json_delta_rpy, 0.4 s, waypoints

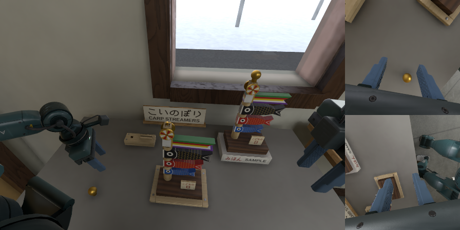R 355 -121 336, -3 6 -100, -94 -35 1, 37. L 296 393 138, 18 -18 -97, -72 -69 -1, 56. Base. Camera 107 37 595, 70 33 -63, 43 -90 0

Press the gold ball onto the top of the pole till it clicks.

{"right": {"position": {"x": -0.1, "y": -0.1, "z": -0.2}, "rotation": {"roll": -0.1, "pitch": 0.0, "yaw": -0.1}}, "left": {"position": {"x": -66.7, "y": 27.5, "z": -63.2}, "rotation": {"roll": -0.5, "pitch": -0.5, "yaw": 7.2}}}
